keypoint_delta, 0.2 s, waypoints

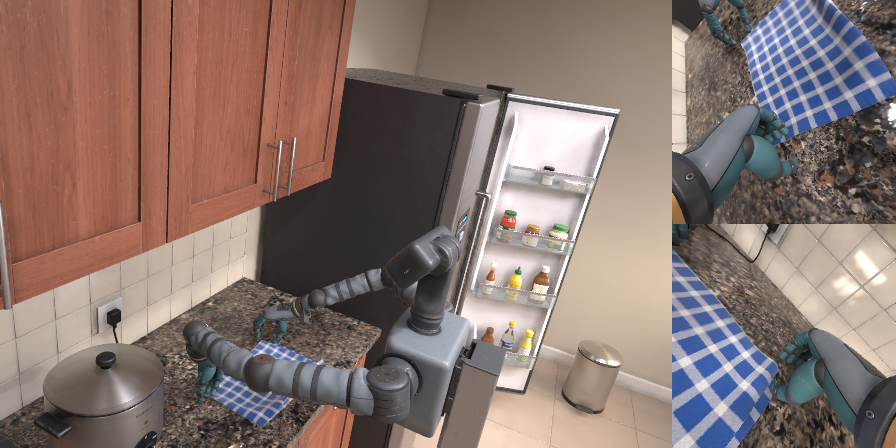R -98 953 1406, -24 97 3, -97 -24 10, 41, tips 14 19 124, 21 75 125, 4 75 125, -13 76 122, -27 78 109. L -221 948 1098, -9 96 -27, -30 -29 -91, 41, tips 15 -18 125, 21 -75 125, 4 -75 126, -13 -75 121, -27 -78 109. Camera 1886, 5 35 94, 99 -14 0

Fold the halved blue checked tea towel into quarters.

R495503499504500500495498501t502500501i500500500m500500500r500500500l500500500 L499501498501501503498498495t500500500i500501500m500500500r500500500l500500500
